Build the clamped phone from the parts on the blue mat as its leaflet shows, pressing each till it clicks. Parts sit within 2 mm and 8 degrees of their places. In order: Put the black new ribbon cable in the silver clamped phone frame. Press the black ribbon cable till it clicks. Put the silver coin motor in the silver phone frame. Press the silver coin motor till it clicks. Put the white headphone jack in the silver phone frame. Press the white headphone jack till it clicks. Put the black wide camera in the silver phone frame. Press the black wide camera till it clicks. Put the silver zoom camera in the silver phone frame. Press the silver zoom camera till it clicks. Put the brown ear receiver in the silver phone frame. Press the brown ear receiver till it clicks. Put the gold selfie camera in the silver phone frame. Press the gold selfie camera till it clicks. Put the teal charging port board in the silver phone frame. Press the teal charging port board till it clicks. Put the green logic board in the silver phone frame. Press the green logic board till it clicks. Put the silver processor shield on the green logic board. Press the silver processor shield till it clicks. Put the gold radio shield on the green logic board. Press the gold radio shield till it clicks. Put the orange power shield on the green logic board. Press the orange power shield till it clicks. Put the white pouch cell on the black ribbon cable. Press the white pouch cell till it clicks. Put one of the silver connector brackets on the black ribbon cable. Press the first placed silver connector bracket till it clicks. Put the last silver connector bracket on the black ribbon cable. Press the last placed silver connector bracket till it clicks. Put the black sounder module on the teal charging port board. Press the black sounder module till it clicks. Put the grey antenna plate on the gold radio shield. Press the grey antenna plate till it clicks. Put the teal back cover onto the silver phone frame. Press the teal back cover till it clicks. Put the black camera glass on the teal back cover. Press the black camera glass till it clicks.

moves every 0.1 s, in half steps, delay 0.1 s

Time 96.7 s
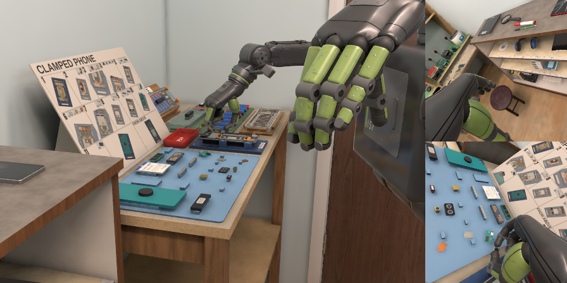C517 R507581544500600499407500464002t518534606i519557607m506545564r490542557l479541552e596533586 L533527358500600501581500558096t515512623i521394624m504394625r487393622l472396602e592518320

R466500558502566499500
R464502563500566500500
R467508560500558500500
R472520551500548500500
R480528535500532500500
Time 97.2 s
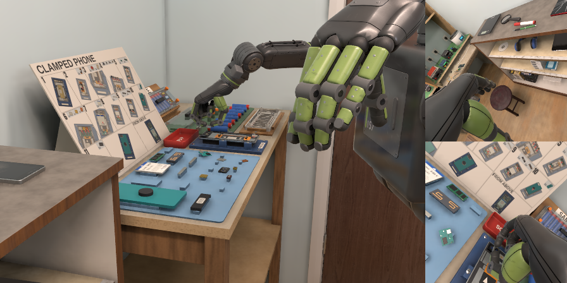C517 R498583560500600500402500521002t518534606i519557607m506545564r490542557l479541552e593533586 L533527358500600501581500558096t515512623i521394624m504394625r487393622l472396602e592518320

R490528517
R497520503
hold
hold
hold
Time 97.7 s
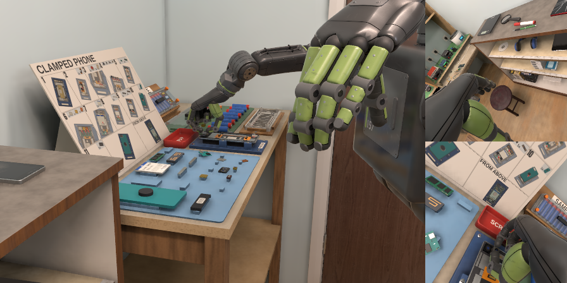C517 R497588563500600500405500530002t518534606i519557607m506545564r490542557l479541552e590534586 L533527358500600501581500558096t515512623i521394624m504394625r487393622l472396602e592518320

R499500498500502500500
hold
hold
R500498500
R500500500500504500500
R501502502500510500500
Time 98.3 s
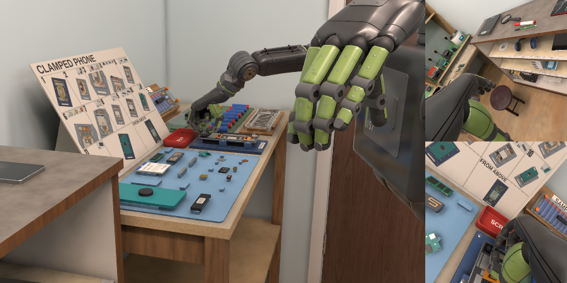C517 R497588563500600500405500531002t518534606i519557607m506545564r490542557l479541552e590534586 L533527358500600501581500558096t515512623i521394624m504394625r487393622l472396602e592518320

R501506502502510499500
R500506500
R499504498500502500500
hold
hold
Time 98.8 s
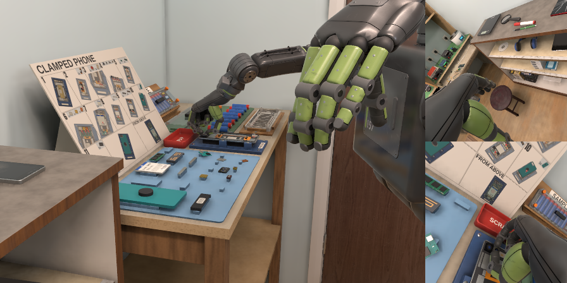C517 R497589564500600500407500537002t518534606i519557608m506545564r490542557l479541552e589534586 L533527358500600501581500558096t515512623i521394624m504394625r487393622l472396602e592518320

hold
hold
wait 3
Rt500502499i500498500
Rt501500500i500499500
R499498498t500498500i500502500
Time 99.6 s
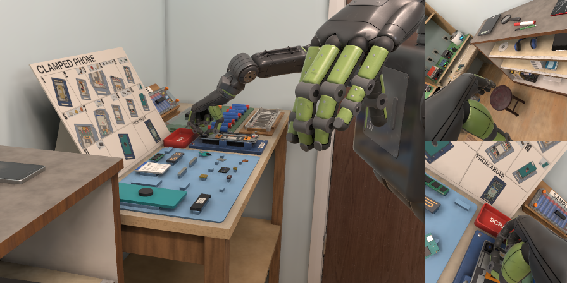C517 R497589564500600500407500537002t518534606i519557608m506545564r490542557l479541552e589534586 L533527358500600501581500558096t515512623i521394624m504394625r487393622l472396602e592518320

R499496498
R500494500t500499500i500503500m500500501r500500501
R502492504m500499505r500498503l500500502
Rm500499507r500497504l500500503
Ri499500500m500499507r500499505l500500503
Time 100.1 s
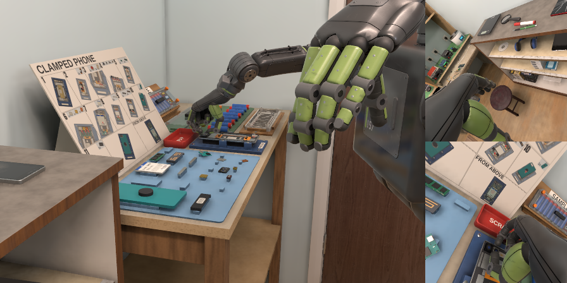C517 R497588564500600500407500537004t518533606i519560608m506544566r490541559l479541553e589534586 L533527358500600501581500558096t515512623i521394624m504394625r487393622l472396602e592518320

Ri499500500m500500505r500500504l501498505
Rr500501503
Rr500500502
R499498503t500505501i501495500m500500501r500500502l500500501
hold
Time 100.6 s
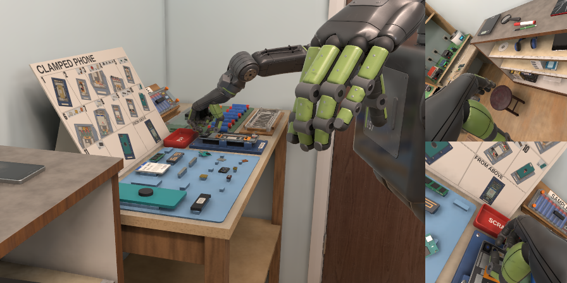C517 R497588564500600500407500537004t518533606i518560608m507543573r490540565l479539559e590534586 L533527358500600501581500558096t515512623i521394624m504394625r487393622l472396602e592518320

Ri501495500
R500500500i500495500
Ri500495500
R500502500t499502499
R500506500t499504499
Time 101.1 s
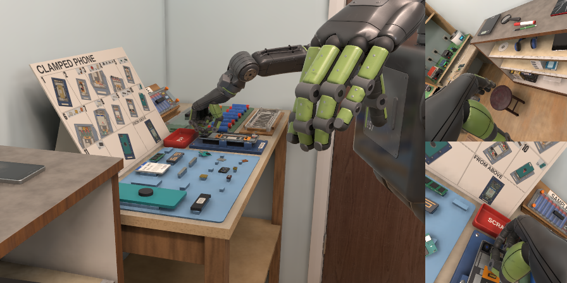C517 R497588564500600500407500537000t518538607i519553608m507543574r490540566l479539559e590534586 L533527358500600501581500558096t515512623i521394624m504394625r487393622l472396602e592518320

R500512500t500505499i500499499
R500514500t500501499i500498499
R500518500t501503498i501495498m500500499r500501498l500500499
R500518500t501506496i501493496m500500497r500500497l500500497
Rt501507496i501492496
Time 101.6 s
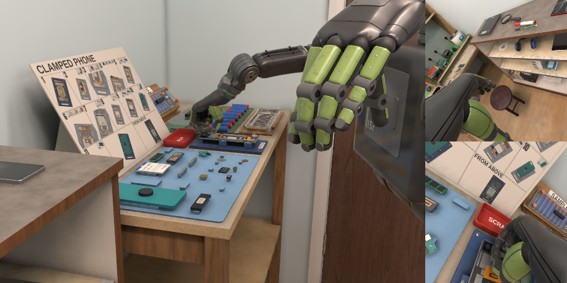C517 R497589564499600500407499537000t517540606i519551607m507543574r490540566l479539559e590534586 L533527358500600501581500558096t515512623i521394624m504394625r487393622l472396602e592518320

R502514499i501493497m500500497r500500497l501500497
R501506497m500500497r500500497
R501496497m500500497l501501498
R499486498i497496499m500500497r500500497l500500498
R499482498t501507497m500500497l500500498
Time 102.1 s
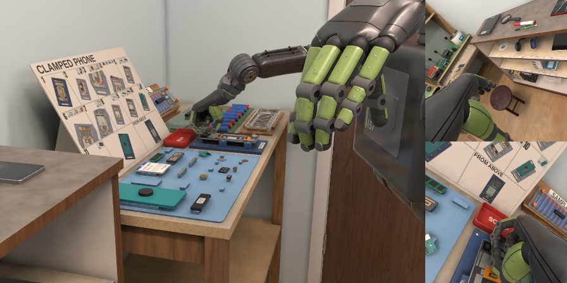C517 R497590564500600500407500537000t517540605i523548606m507543569r491540561l479540555e590534586 L533527358500600501581500558096t515512623i521394624m504394625r487393622l472396602e592518320

Ri498495497m500500497r499500497l500500498
Rt502508496m500500497r499501498l500501498
Rm500501498
Rm500501498r500501499l500501499
R498488496t502506496i500495496m500501500r500501500
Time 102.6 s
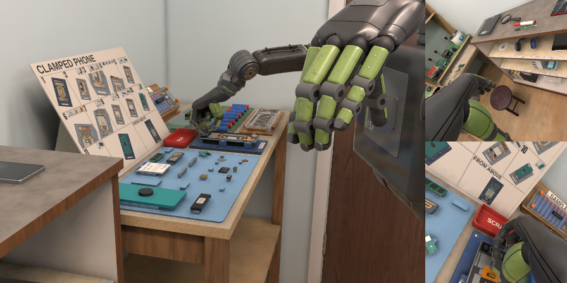C517 R497587564500600500407500537000t517540606i521550607m507544564r490540557l479541552e590534586 L533527358500600501581500558096t515512623i521394624m504394625r487393622l472396602e592518320

R500470489t501501498i499500498m500499504r500500502l501499502
R505464465t501495500i499508500m500498508r500499506l501498505
R514472431502498499500t501493501i499511502m500499508l500499504
R518482401t500494501i499509501m499500506
R523492381500498500500i499505501m499501504r500500502l500500502
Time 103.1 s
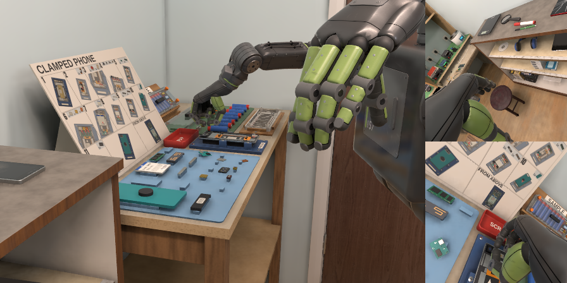C517 R499581556500600500407500536000t518536606i519556607m507542571r490540562l479539556e588534586 L533527358500600501581500558096t515512623i521394624m504394625r487393622l472396602e592518320

R524500372499496498500i499501500m500501502r500500502e422510490 Le498500501
R524502372499496498500r500500502l500500502e400508480
R524498372r500500502l500500502
R526500372499498498500
R522502378500496500500
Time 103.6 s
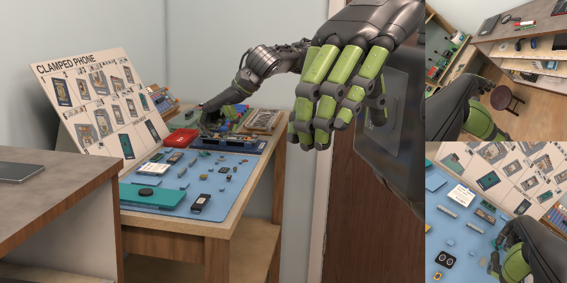C517 R505581522500600500406500534004t517533606i518561608m506544574r490540565l478539558e564537582 L533527358500600500581500558096t515512623i521394624m504394625r487393622l472396602e592518320

R519504387e374510423
R519512407499498498500e399500426
R515526433e429492437
R509534459e459490459
R504534483e482494479
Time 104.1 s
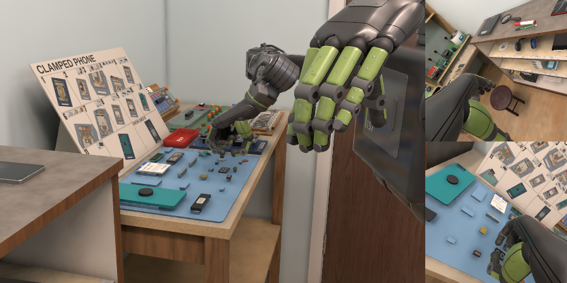C517 R510584495500600500405500532004t517533606i518561608m506544574r490540566l478539559e535539563 L532527357500600501581500558096t515512623i521394624m504394625r487393622l472396602e592518320

R501524497e497500497
hold
hold
hold
hold
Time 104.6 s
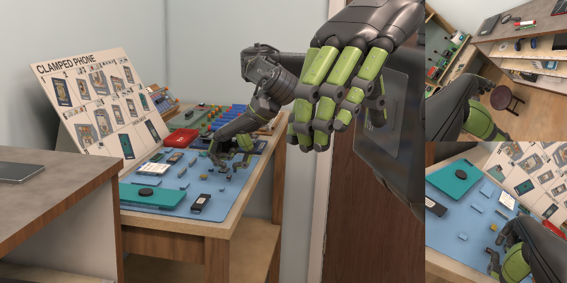C517 R511589492500600500405500532004t517533606i518561608m506544574r490540566l478539559e532538560 L532527358500600501581500558096t515512623i521394624m504394625r487393622l472396602e592518320

R501500502
hold
R500508500
R497516497
R497518497
R497516499
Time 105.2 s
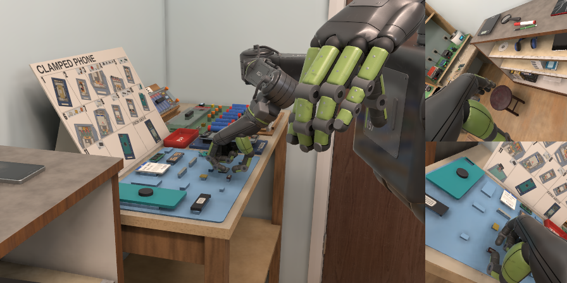C517 R510591492500600500405500532004t517533606i518561608m506544574r490540566l478539559e532539560 L532527358500600501581500558096t515512623i521394624m504394625r487393622l472396602e592518320

R500512500
R500506500
R500502500
R500502500
hold
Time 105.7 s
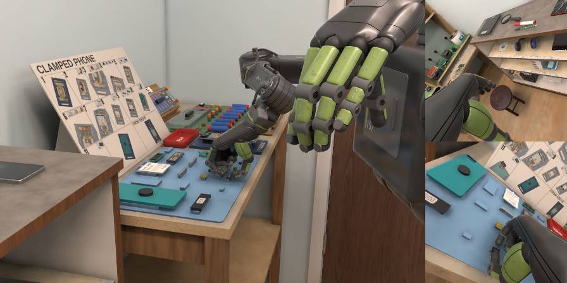C517 R510594491500600500405500532004t517533606i518561608m506544574r490540566l478539559e532541560 L532527358500600501581500558096t515512623i521394624m504394625r487393622l472396602e592518320

hold
R501498502
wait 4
R502500504
hold
hold
R501498502
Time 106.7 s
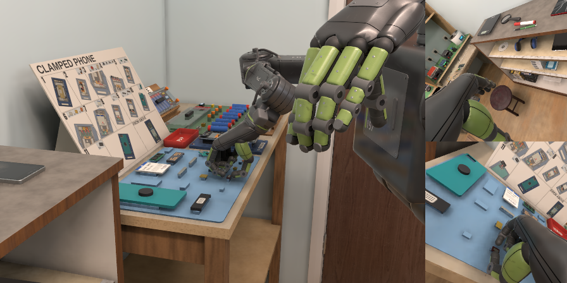C517 R510594492500600500405500532004t517533606i518561608m506544574r490540566l478539559e532541560 L532527358500600501581500558096t515512623i521394624m504394625r487393622l472396602e592518320

hold
Rt500505500i500495500
R498498501
Ri501495500
R500498500i501495500
Rt500498499i500498498
Rt501501498i501496497m500500497r500501498l501500498
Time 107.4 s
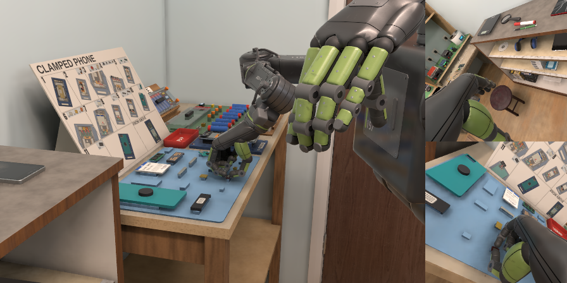C517 R510594492500600500405500532000t517537607i519557609m507544574r490540566l478539559e532541560 L532527358500600501581500558096t515512623i521394624m504394625r487393622l472396602e592518320

Rr500500497
Rt500504498m500500497r500500497l501500497
R501488502i500497499m500500497r500500497
R501470502m500500497r500500497l500500498
R497452514t500504498m500500497r500500497l500500498
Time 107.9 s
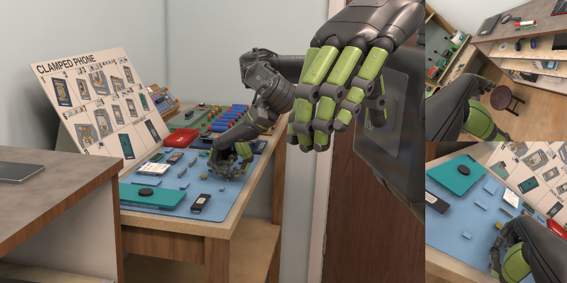C517 R510593492500600500405500532000t518535606i519555608m507544570r490540562l479539556e532541560 L532527358500600501581500558096t515512623i521394624m504394625r487393622l472396602e592518320

R494438537m500500497r500500497l500500498
R490446567
R486470600i501496498m500500497r500501498l500501498e608482584
R482490621
R480498626
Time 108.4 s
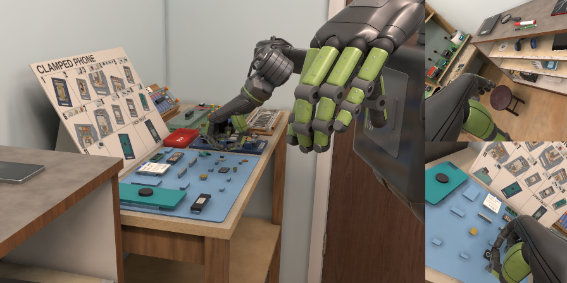C517 R508581505500600500405500532000t517536606i519555608m507544566r490540559l479540553e547534573 L532527357500600501581499558096t515512623i521394624m504394625r487393622l472396602e592518320

R482500625500498500500m500501499r499502499l500501499
R479498624
R479498624
R479498624e587506511
R480500617501500502500e570506505
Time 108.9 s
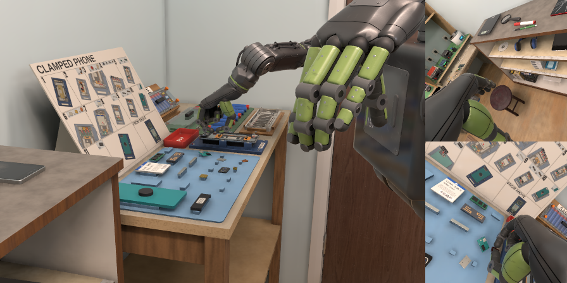C517 R503581540501600500405501531000t518536606i519555608m507545564r490542557l478541552e581534586 L533527358500600501581500558096t515512623i521394624m504394625r487393622l472396602e592518320

R482502606e548504501
R485510587e533500501
R489524566e520500502
R493530540e512500502
R496530517e501500502
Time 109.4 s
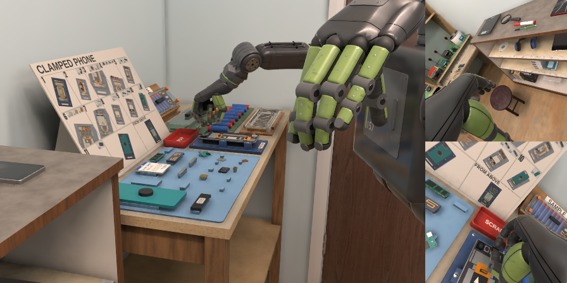C517 R499583566500600500405500531000t518536606i519555608m507545564r490542557l478541552e593535586 L533527358500600501581500558096t515512623i521394624m504394625r487393622l472396602e592518320

R497522503e498500501
R499510498e498500501
Re500500500
hold
hold
